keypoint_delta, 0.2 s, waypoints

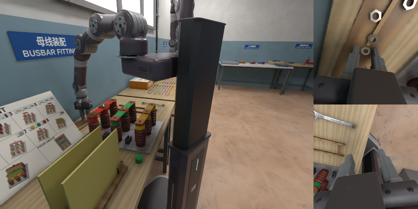R 124 220 1148, -1 100 0, 98 1 18, 50. L -472 472 872, -1 100 1, 100 1 1, 27. Base. Camera 1351, 0 39 92, 100 -1 0

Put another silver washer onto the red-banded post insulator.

L501510500499499500499499500
